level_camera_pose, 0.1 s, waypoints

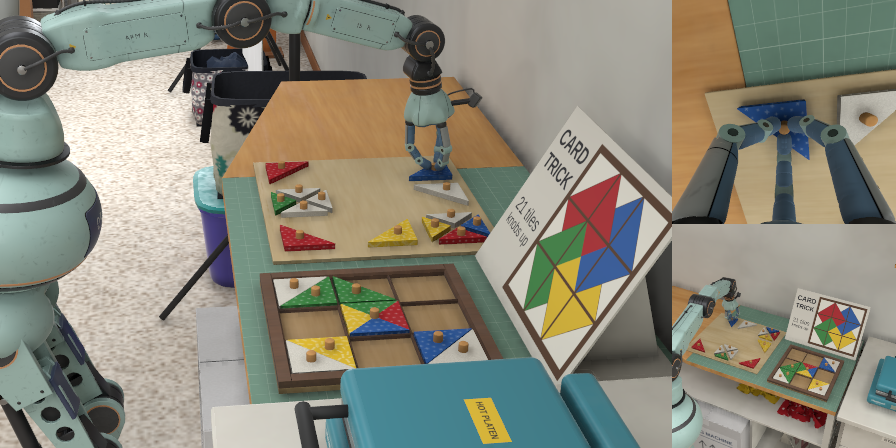R 205 805 2031, 16 99 5, -47 12 -87, 11, tips 0 -13 147, 12 7 147, -12 7 147. Base. Camera 842, 1 42 91, 100 -2 0
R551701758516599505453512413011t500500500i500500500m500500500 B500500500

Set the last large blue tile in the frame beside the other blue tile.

R551701758517598505452512413000t500502500i498499499m503498499 B500499500
